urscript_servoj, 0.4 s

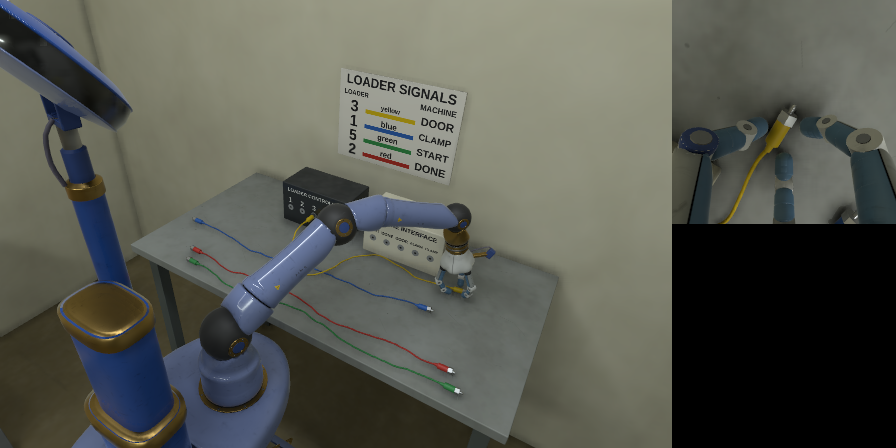R joints 18 54 -29 54 22 65 136, 619 -345 20, 14 -15 -98, -99 -7 -13, 35, tips 0 -25 147, 22 13 146, -22 13 146. Torso joints 394. Base. Camera -400 -539 874, 72 43 -55, 53 -85 3
servoj([0.3056, 0.9446, -0.5103, 0.9371, 0.3896, 1.1400, 2.3738])
rq_move(193)
set_thumb([0.000, -0.025, 0.147])
set_index([0.022, 0.013, 0.146])
set_middle([-0.022, 0.013, 0.146])
set_torso([0.394])
set_base([0.000, 0.000, 0.0000])

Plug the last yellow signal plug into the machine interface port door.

servoj([0.3056, 0.9507, -0.5092, 0.9399, 0.3911, 1.1305, 2.3745])
rq_move(216)
set_thumb([0.000, -0.018, 0.146])
set_index([0.014, 0.008, 0.145])
set_middle([-0.015, 0.008, 0.145])
